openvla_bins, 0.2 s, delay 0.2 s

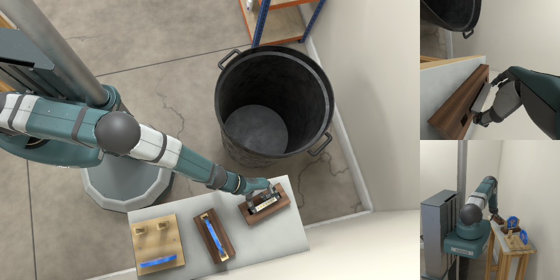R 191 216 1040, 41 80 45, 87 -49 9, 52, tips 15 1 124, 15 93 126, 6 44 71. Base. Camera 1994, -1 -26 -97

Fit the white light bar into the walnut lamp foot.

128 129 132 128 128 128 100 128 128 128 128 128 128 128 128 128 128 128 128
